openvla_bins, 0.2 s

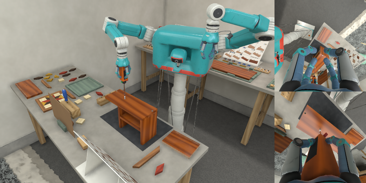R -88 -101 1244, 2 84 54, 59 42 -69, 35, tips 0 -25 122, 26 0 122, 0 23 122, -22 0 122. L 362 -184 1012, 1 86 52, 56 43 -71, 29, tips 0 21 123, 22 0 123, 0 -21 123, -22 0 123. Base. Camera 967, -2 -85 -52

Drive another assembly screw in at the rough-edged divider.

128 131 130 128 128 128 40 128 128 128 128 128 128 128 128 128 128 128 128 128 128 128 128 128 128 59 128 128 128 128 128 128 128 128 128 128 128 128 128 128 128
